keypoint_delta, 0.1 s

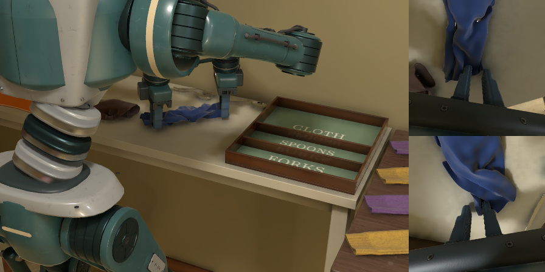R 59 697 1474, 0 100 6, -10 -6 99, 20. L -116 696 1408, -6 99 16, 32 16 -93, 18. Base. Camera 719, 0 46 89, 100 -1 0

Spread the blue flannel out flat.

R500506500500500500500500500 L499505501501500500501500500 B500500500
